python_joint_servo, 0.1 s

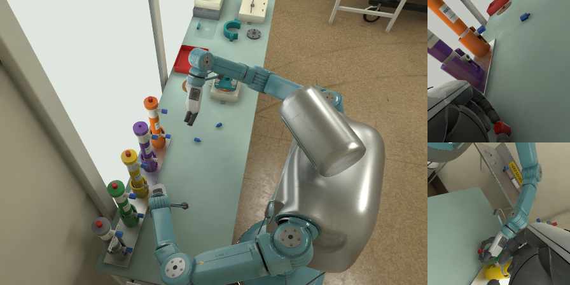R joints 75 29 -39 90 91 -96 -58, 529 -126 262, 22 6 -97, -26 96 0, 15, tips 17 26 106, 17 68 108, 6 44 74. L joints 81 36 -100 87 70 -32 8, 550 116 3, 0 0 -100, -64 77 0, 8, tips 18 -30 106, 18 -63 108, 6 -43 75. Torso joints 259. Base. Camera 194 563 1254, 18 -52 -83, -93 -36 3
right.servo_j([1.310, 0.511, -0.676, 1.567, 1.583, -1.668, -1.006])
right.gripper.move(0.015)
right.move_thumb(0.017, 0.026, 0.106)
right.move_index(0.017, 0.068, 0.108)
right.move_middle(0.006, 0.044, 0.074)
left.servo_j([1.412, 0.637, -1.750, 1.513, 1.226, -0.552, 0.132])
left.gripper.move(0.008)
left.move_thumb(0.018, -0.030, 0.106)
left.move_index(0.018, -0.063, 0.108)
left.move_middle(0.006, -0.043, 0.075)
torso.move(0.259)
base.move(0.000, 0.000, 0.000)

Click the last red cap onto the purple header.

right.move_thumb(0.017, 0.026, 0.107)
right.move_index(0.018, 0.068, 0.108)
left.servo_j([1.412, 0.638, -1.750, 1.513, 1.230, -0.550, 0.127])
left.gripper.move(0.005)
left.move_thumb(0.018, -0.031, 0.106)
left.move_index(0.018, -0.058, 0.108)
